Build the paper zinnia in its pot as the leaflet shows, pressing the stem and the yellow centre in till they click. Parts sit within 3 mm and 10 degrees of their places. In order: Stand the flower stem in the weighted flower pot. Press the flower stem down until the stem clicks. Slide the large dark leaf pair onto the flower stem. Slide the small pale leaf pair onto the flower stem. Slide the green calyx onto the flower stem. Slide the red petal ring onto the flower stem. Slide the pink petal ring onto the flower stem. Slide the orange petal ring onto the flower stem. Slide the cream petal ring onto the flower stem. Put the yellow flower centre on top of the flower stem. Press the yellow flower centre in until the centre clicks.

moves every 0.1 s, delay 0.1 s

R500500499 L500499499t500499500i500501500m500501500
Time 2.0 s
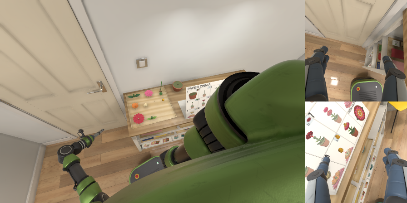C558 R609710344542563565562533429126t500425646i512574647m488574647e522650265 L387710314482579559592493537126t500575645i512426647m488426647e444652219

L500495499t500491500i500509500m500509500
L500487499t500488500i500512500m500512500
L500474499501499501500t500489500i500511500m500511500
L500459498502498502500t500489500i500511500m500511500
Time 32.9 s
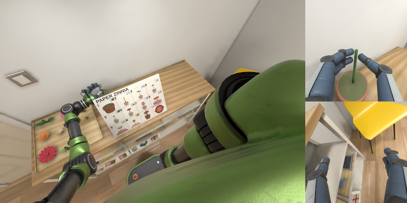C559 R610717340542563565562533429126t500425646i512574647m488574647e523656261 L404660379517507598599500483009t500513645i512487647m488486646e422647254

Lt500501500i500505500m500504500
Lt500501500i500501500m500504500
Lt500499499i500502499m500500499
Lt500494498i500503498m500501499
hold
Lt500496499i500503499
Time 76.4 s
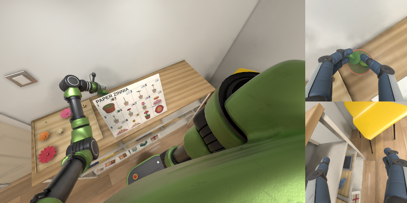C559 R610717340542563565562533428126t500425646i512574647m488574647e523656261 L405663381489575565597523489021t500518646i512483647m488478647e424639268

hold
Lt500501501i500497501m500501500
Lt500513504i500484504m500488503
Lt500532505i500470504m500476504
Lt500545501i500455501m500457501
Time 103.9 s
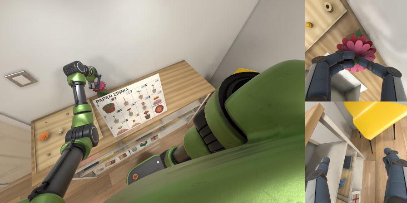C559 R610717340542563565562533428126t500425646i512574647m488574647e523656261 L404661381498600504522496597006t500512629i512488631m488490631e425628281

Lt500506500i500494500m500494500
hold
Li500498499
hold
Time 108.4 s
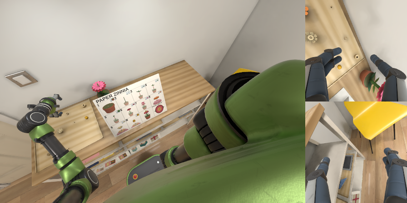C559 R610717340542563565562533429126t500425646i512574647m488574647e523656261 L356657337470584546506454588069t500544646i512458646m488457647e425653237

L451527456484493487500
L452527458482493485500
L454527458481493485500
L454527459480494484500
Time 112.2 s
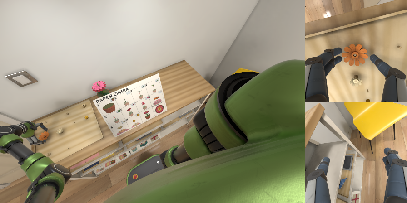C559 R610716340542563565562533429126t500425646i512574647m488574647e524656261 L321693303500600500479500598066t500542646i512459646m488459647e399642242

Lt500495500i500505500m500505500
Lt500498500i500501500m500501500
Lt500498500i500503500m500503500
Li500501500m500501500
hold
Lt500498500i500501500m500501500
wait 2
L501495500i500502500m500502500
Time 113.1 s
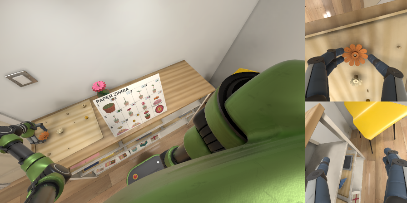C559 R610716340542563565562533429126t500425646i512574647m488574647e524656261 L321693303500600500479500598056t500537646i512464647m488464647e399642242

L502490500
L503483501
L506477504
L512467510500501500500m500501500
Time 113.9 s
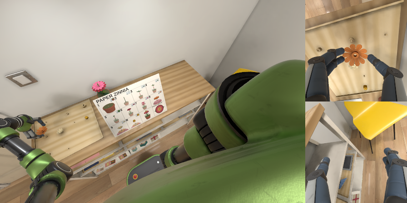C559 R610716340542563565562533429126t500425646i512574647m488574647e524656261 L327678308500600500481500598055t500536646i512464647m488464647e400642244

L549464544500505500500
L551469547500505500500
L552471548500505500500
L552472548500505500500
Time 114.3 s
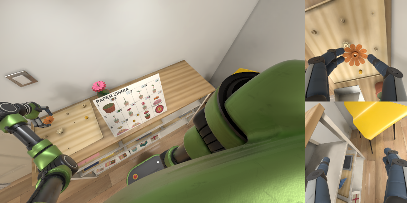C559 R610716340542563565562533428126t500425646i512574647m488574647e524656261 L341667322499600500486500599055t500536646i512464647m488464647e404641250

L553473548500504500500
L553473548500504500500
L552474548501504500500
L552476548501505499500
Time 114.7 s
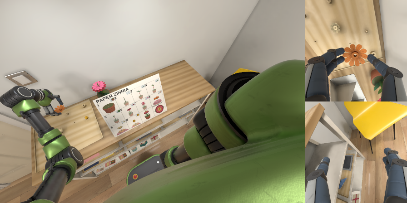C559 R610716340542563565562533428126t500425646i512574647m488574647e524656261 L357659337499600499491501600055t500536646i512464647m488464647e409640258

L552478547501505499500
L552481547500505499500i500502500m500502500
L551483547500505500500
L551485546500505500500
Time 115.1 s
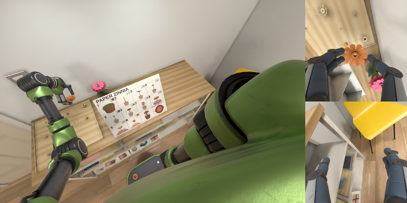C559 R610717340542563565562533428126t500425646i512574647m488574647e523656261 L373652352500600500496500600054t500536646i512465647m488465647e413636267

L550487546501505500500m500501500
L550491545501504500500i500501500
L549493545501504500500
L547496543500504500500
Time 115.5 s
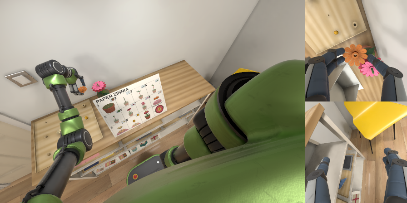C559 R610717340542563565562533428126t500425646i512574647m488574647e523656261 L386649364500600500500500600054t500536646i512465647m488465647e418631276

L545498541501504500500
L537499534500504500500
L529500526
L518500515
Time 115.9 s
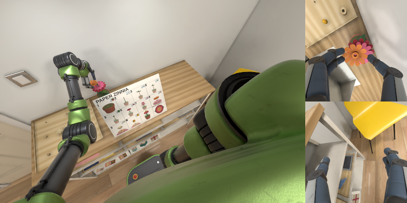C559 R610717340542563565562533428126t500425646i512574647m488574647e523656261 L402648378500600499505501600054t500536646i512465647m488465647e424625283

L510500507501501500500
hold
hold
hold
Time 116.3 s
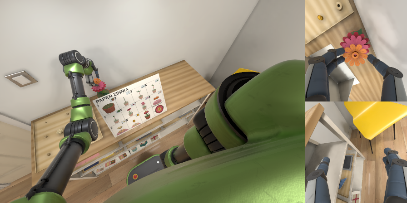C559 R610717340542563565562533428126t500425646i512574647m488574647e523656261 L405649381500600500506500600054t500536646i512465647m488465647e426623286

hold
hold
L499499498
L498499497
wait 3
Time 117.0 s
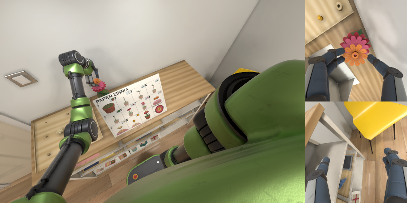C559 R610717340542563565562533428126t500425646i512574647m488574647e523656261 L405649381500600500506500600054t500536646i512465647m488465647e425623286

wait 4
L500502499500500501500
L500505499500500502500
L500508499
L500509499
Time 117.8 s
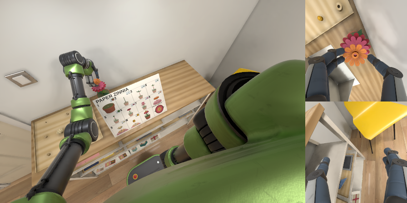C559 R610717340542563565562533428126t500425646i512574647m488574647e523656261 L405650381499600500506500600054t500536646i512465647m488465647e426624285

L500510498
L500511498
L500512498
L500511499
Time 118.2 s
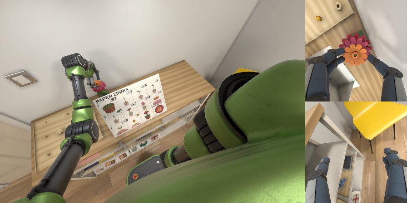C559 R610717340542563565562533428126t500425646i512574647m488574647e523656261 L404653381498600500506500600054t500536646i512465647m488465647e426625285

L500508499
hold
hold
hold
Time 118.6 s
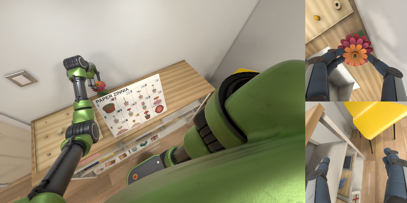C559 R610717340542563565562533428126t500425646i512574647m488574647e523656261 L405656381498600500506500600054t500536646i512465647m488465647e426625284

hold
Lt500499500m500501500
Lt500499500i500501500m500501500
Lt500502500i500498500m500498500
Lt500503500i500497500m500497500
Lt500505500i500495500m500495500
Lt500507500i500493500m500493500
hold
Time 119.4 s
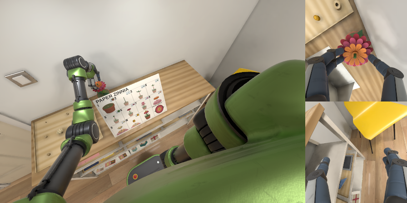C559 R610717340542563565562533428126t500425646i512574647m488574647e523656261 L404656381498600500506500600059t500539646i512462647m488462647e426626284

hold
hold
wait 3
L500491498t500492500i500505500m500505500
L499482497t500490500
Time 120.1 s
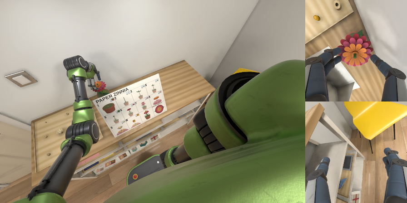C559 R610717340542563565562533428126t500425646i512574647m488574647e523656261 L404656381498600500506500600070t500544646i512457647m488457647e426626284

L494472491504498502500t500496500i500505500m500505500
L487469483509497503500t500496500i500505500m500505500
L479478473515495505500i500505500m500505500
L473490464519493507500i500501500m500501500
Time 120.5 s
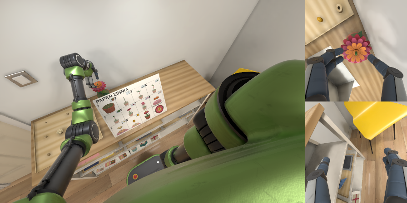C559 R610717340542563565562533428126t500425646i512574647m488574647e523656261 L403649380496600503505497600058t500537646i512462647m488462647e426626283

L469501459521492508500t500493498i500505499m500505499
L467506457523491509500t500499500i500502500m500502500
L466508455523491509500
L464510453523490508500
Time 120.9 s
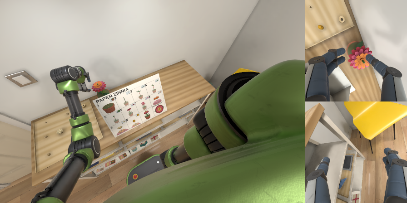C559 R610717340542563565562533429126t500425646i512574647m488574647e523656261 L394647370488596524498476597048t500532645i512467646m488467646e426640268

L461512449521490507500t500501500
L457515446519489506500
L454519444514488503500
L453523444508487501500
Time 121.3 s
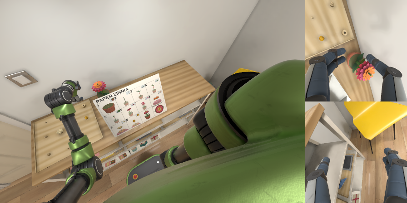C559 R610717340542563565562533429126t500425646i512574647m488574647e523656261 L382651356477587543491454588050t500534646i512467647m488467647e429651247

L453526445501487497500
L454529447494488493500
L457529450488489489500
L460530454484490487500
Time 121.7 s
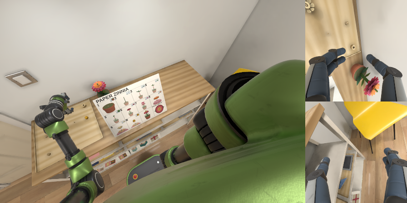C559 R610717341542563565562533429126t500425646i512574647m488574647e523656261 L367658339473585544479450584050t500534646i512467647m488467647e431655235

L462529458482490486500
L464528460481490486500
L465528461480490485500
L466528462480491485500
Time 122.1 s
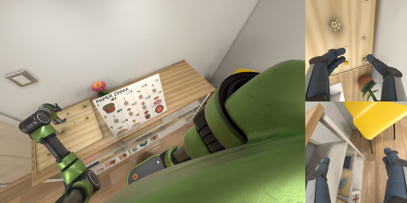C559 R610717341542563565562533429126t500425646i512574647m488574647e523656261 L355668325482595526464469588050t500534646i512467647m488467647e426654237

L468532465482492486500
L472536469484493488500
L480535478489495491500
L488530486493496495500
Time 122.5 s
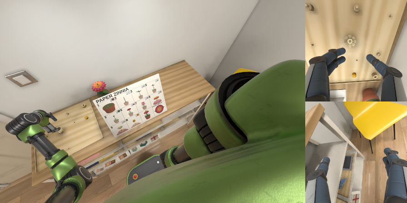C559 R610717340542563565562533429126t500425646i512574647m488574647e523656261 L345678314496600506453493588050t500534646i512467647m488467647e417650240

L496521493
L499511497
hold
hold
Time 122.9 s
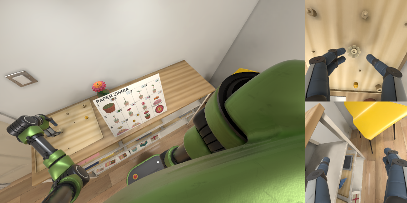C559 R610716340542563565562533429126t500425646i512574647m488574647e524656261 L343686311500600500450500587050t500534646i512467647m488467647e415650241

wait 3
L501499500
hold
hold
L501499500
hold
hold
L503503498
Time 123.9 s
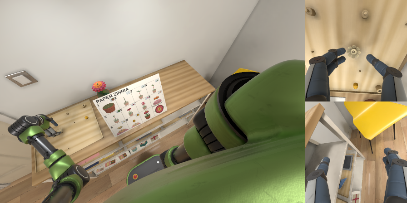C559 R610716340542563565562533429126t500425646i512574647m488574647e523656261 L343687311500600500450500586050t500534646i512467647m488467647e415650241

L504508497
L505513497
L504515497
L503514498
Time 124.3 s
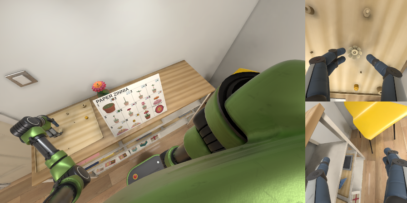C559 R610716340542563565562533429126t500425646i512574647m488574647e523656261 L343689310500600500450500586050t500534646i512467647m488467647e416650240

L502511499
L501506499
hold
hold
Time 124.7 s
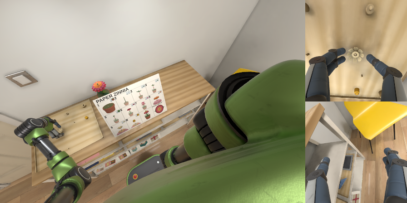C559 R610716340542563565562533429126t500425646i512574647m488574647e523656261 L344693310500600500450500587050t500534646i512467647m488467647e417651240

hold
Lt500496500i500504500m500504500
Lt500495500i500505500m500505500
Lt500495500i500505500m500505500
Lt500495500i500505500m500505500
Lt500497499i500502499m500502499
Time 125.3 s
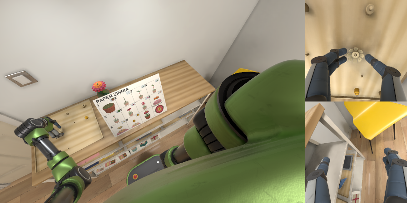C559 R610716340542563565562533429126t500425646i512574647m488574647e523656261 L344693310500600500450500586042t500530646i512471647m488471647e417651239

Lt500498500i500503500m500503500
Lt500497500
Lt500498500i500502500
Lt500497500m500502500
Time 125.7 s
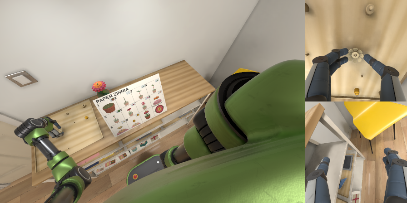C559 R610716340542563565562533429126t500425646i512574647m488574647e523656261 L344693310500600500450500586036t500527646i512473647m488474647e417651239

hold
hold
L501495499t500499500m500501500
L501490500
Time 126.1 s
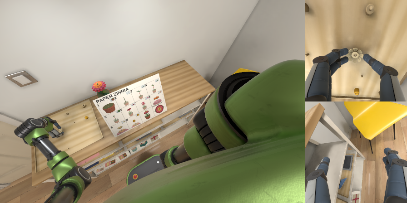C559 R610716340542563565562533429126t500425646i512574647m488574647e523656261 L344693310500600500450500586034t500526646i512474647m488475647e417651239

L502483501
L504477504500502500500
L510466510500504500500
L516455518500507500500
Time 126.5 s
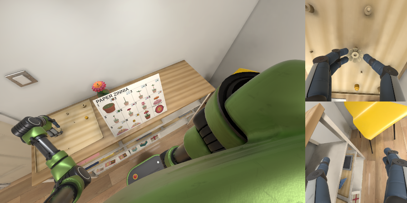C559 R610716340542563565562533429126t500425646i512574647m488574647e524656261 L344688311500600500450500587035t500526646i512474647m488474647e417650240

L525450528500509500500
L532450536500511499500
L539454544500513499500
L543460549500514499500
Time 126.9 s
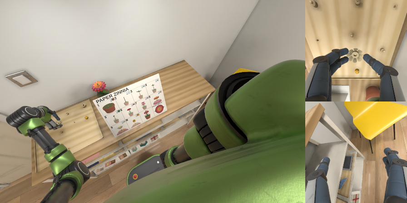C559 R610716340542563565562533429126t500425646i512574647m488574647e524656261 L352673320500600500459500591035t500526646i512474647m488474647e416648245

L545464551500514499500
L546466552500514499500
L546467552500514499500
L546468553500514500500
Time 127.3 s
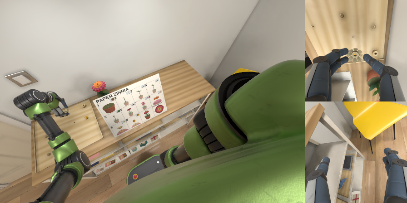C559 R610717340542563565562533428126t500425646i512574647m488574647e523656261 L365662335501600499473501596035t500526646i512474647m488474647e415644254

L546470553500515500500
L546473552500515500500
L546476552500515499500
L546480552500514499500
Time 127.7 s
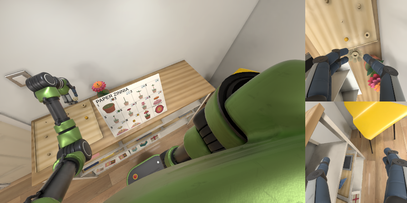C559 R610717340542563565562533428126t500425646i512574647m488574647e523656261 L379653352500600499488501599035t500526646i512474647m488474647e417638266

L545484551500514499500
L545488551501514499500
L544492549501514499500
L542495547501513499500
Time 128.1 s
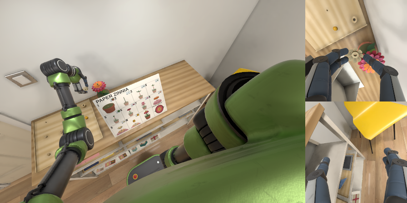C559 R610717340542563565562533428126t500425646i512574647m488574647e523656261 L391649366501600498502502600035t500526646i512474647m488474647e420630277

L535498539501511500500
L527499530501509500500
L516500518
L508500508
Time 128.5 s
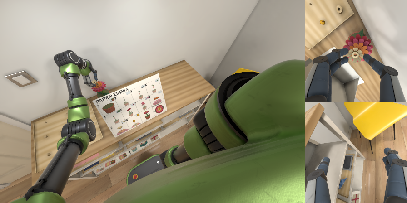C559 R610717340542563565562533428126t500425646i512574647m488574647e523656261 L404648380501600498515502599035t500526646i512474647m488474647e423623285

hold
hold
hold
hold
hold
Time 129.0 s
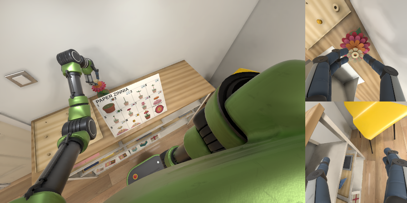C559 R610717340542563565562533428126t500425646i512574647m488574647e523656261 L405649382501600499517501599035t500526646i512474647m488474647e424622287

L499499498
hold
hold
hold
L500499498
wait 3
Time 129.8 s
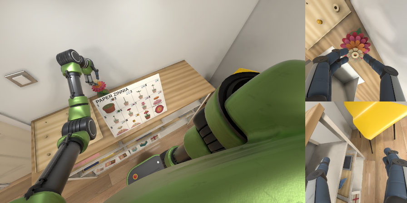C559 R610717340542563565562533428126t500425646i512574647m488574647e523656261 L405649381501600499517501599035t500526646i512474647m488474647e424622286

L500503498
L500507498500500499500
L500509498
L500510498
L500510498
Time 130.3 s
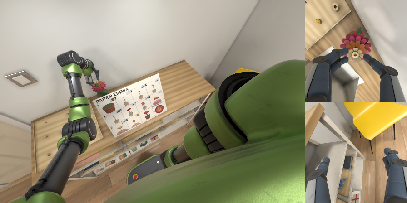C559 R610717340542563565562533428126t500425646i512574647m488574647e523656261 L405651381502600499517501599035t500526646i512474647m488474647e424622286

L500509498
L500506499
L500503499
hold
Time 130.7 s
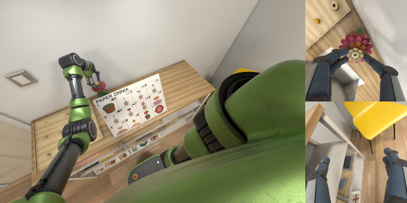C559 R610717340542563565562533428126t500425646i512574647m488574647e523656261 L405653381502600499517501599035t500526646i512474647m488474647e424623285

hold
hold
Li500501500m500500499
Lt500499500m500500499
Lt500501500i500499500m500499500
